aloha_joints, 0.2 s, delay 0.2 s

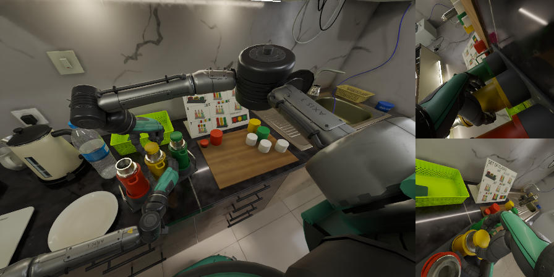R joints 103 9 -100 91 73 -106 129, 468 12 222, -1 1 -100, 64 -77 -1, 42, tips 15 17 125, 24 74 125, 6 74 125, -10 43 56, -22 42 51. L joints 53 35 -100 115 -40 -67 17, 461 9 101, 94 29 -17, -30 96 0, 61, tips 15 -8 124, 21 -84 125, 4 -84 126, -12 -85 122, -28 -83 109. Torso joints 347. Base. Head -23 40. Camera 94 -33 551, 68 -30 -67, -39 -92 1
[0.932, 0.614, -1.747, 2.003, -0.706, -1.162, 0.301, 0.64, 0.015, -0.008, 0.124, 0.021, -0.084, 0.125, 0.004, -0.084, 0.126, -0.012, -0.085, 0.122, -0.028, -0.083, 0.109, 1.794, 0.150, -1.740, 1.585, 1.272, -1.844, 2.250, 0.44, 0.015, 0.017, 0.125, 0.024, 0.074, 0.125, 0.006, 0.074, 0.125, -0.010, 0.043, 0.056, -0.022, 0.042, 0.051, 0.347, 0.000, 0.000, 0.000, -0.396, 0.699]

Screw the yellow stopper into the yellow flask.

[0.932, 0.613, -1.746, 2.006, -0.706, -1.165, 0.300, 0.48, 0.016, -0.040, 0.119, 0.021, -0.067, 0.123, 0.004, -0.073, 0.124, -0.012, -0.081, 0.122, -0.028, -0.080, 0.110, 1.839, 0.261, -1.771, 1.749, 1.196, -1.667, 2.017, 0.56, 0.015, 0.011, 0.125, 0.024, 0.080, 0.125, 0.006, 0.081, 0.125, -0.010, 0.040, 0.060, -0.022, 0.041, 0.054, 0.346, 0.000, 0.000, 0.000, -0.397, 0.699]
